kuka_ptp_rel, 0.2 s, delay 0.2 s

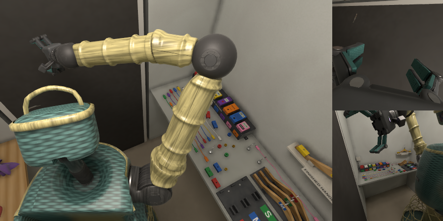R joints 159 20 65 121 86 20 -9, 524 243 599, 52 72 -46, 37 29 88, 112. Torso joints 668. Base. Camera -158 -211 1180, 58 -6 -81, -2 -100 6

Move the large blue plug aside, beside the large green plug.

PTP_REL {A1 0.63, A2 3.89, A3 -3.80, A4 3.28, A5 -9.83, A6 -6.57, A7 9.73}
